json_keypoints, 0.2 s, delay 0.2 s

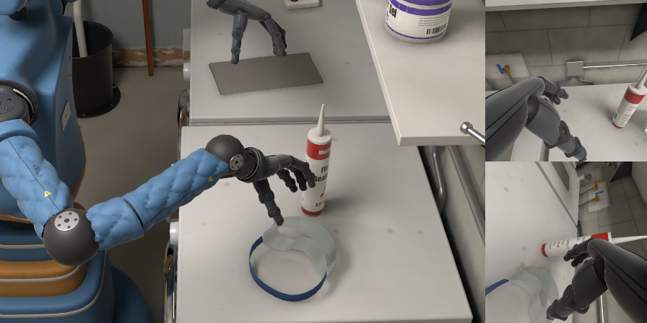R 620 -316 131, 47 -24 -85, 45 89 0, 85, tips 17 -4 124, 28 97 125, 6 97 125, -17 98 121. L 577 13 260, 14 -53 -84, -97 -26 0, 90, tips 17 6 124, 28 -99 125, 6 -100 125, -17 -100 121. Camera 471 -1382 1194, 4 74 -67, 100 -4 1
{"right": {"points": [563.2, -287.4, 233.0, 596.7, -362.6, 131.3, 643.5, -269.2, 131.3], "thumb": [17.0, -3.6, 123.6], "index": [28.2, 97.5, 124.7], "middle": [5.6, 97.4, 124.6], "ring": [-17.2, 97.8, 121.1]}, "left": {"points": [559.5, 76.5, 360.4, 523.5, -1.1, 259.9, 629.5, 27.5, 259.8], "thumb": [16.9, 6.3, 123.9], "index": [28.4, -99.5, 125.1], "middle": [5.6, -100.5, 124.9], "ring": [-17.3, -99.9, 121.4]}}

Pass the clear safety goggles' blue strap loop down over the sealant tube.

{"right": {"points": [577.1, -294.0, 193.0, 614.7, -362.2, 91.2, 653.9, -280.9, 91.1], "thumb": [17.1, 4.3, 123.7], "index": [27.9, 89.4, 124.7], "middle": [5.6, 89.7, 124.5], "ring": [-17.0, 90.5, 121.1]}, "left": {"points": [559.5, 76.5, 360.3, 523.2, -1.1, 259.8, 629.7, 27.7, 259.7], "thumb": [17.0, 6.4, 123.9], "index": [28.3, -99.5, 125.1], "middle": [5.6, -100.0, 125.2], "ring": [-17.2, -99.2, 121.3]}}
